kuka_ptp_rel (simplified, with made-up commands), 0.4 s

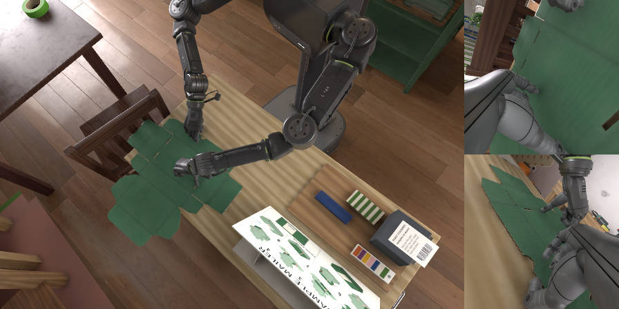R joints 61 37 -86 100 32 -36 42, 548 -27 3, 20 17 -97, 73 63 26, 18, tips 14 18 90, 14 61 92, 5 36 63, -8 34 56, -18 33 50. L joints 72 19 -85 52 99 -41 -64, 679 69 11, 34 7 -94, -20 98 -1, 62, tips 14 11 103, 13 -89 103, 5 -37 62, -8 -33 56, -18 -33 50. Torso joints 672. Base. Camera 695 531 1071, -17 -36 -92, -77 63 -11

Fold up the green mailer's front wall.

R: PTP_REL {A1 -1.82, A2 -0.72, A3 1.65, A4 -2.58, A5 -3.37, A6 4.03, A7 0.61}
R: GRIP(18.0)
L: PTP_REL {A1 -0.15, A2 -0.46, A3 0.31, A4 -1.05, A5 0.41, A6 -0.26, A7 -0.85}
L: GRIP(46.4)
L: SET_thumb({thumb_x -0.5, thumb_y -1.0, thumb_z 0.4})
